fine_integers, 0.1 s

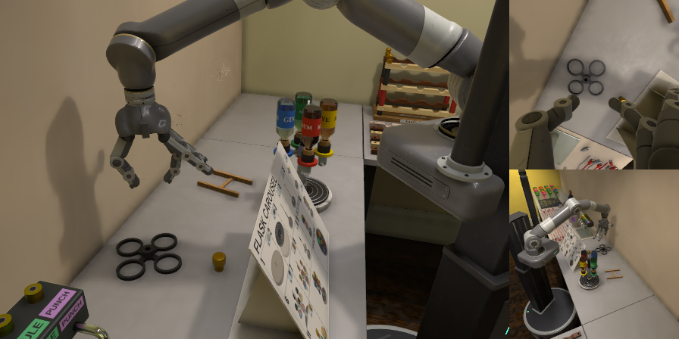R 329 640 217, -1 -3 -100, -12 -99 3, 52, tips 0 -38 176, 30 122 159, 0 36 178, -30 125 157. Base. Camera -481 759 660, 80 -37 -47, -40 -91 3
32934,63971,21739,31051,-1843,-53,5161,0,-3842,17577,3034,12218,15928,0,3649,17832,-3034,12481,15693,0,0,0

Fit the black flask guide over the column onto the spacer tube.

32515,65453,15748,31190,-1853,-33,5226,0,-3882,17584,3034,12613,15544,0,3685,17839,-3034,12507,15690,22,0,-3
